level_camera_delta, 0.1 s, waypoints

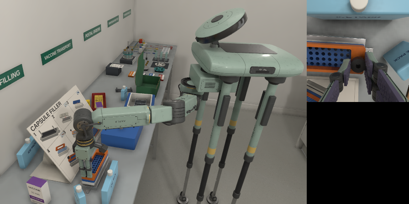R -223 728 713, 0 100 0, -11 0 -99, 24. Base. Camera 820, 3 48 88, 100 -6 0

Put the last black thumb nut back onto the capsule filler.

R500502500500578500491 B500499500
